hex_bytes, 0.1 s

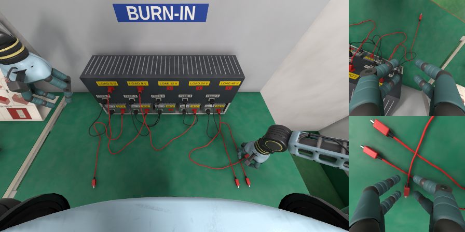R 331 617 174, 0 100 0, -63 0 78, 24, tips 19 -20 131, 19 20 131, -19 20 131, -19 -20 131. L -349 303 266, 0 100 0, -91 0 -42, 28, tips 18 22 131, 19 -22 131, -19 -22 131, -19 22 131. Base. Head 0 57. Camera 652, 0 84 55, 100 0 0

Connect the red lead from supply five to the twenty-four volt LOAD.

7FF7FD833800800800C9E800800800800800800800800800800800800800800800800800800BE6800800800800800800800800800800800800800800800800800
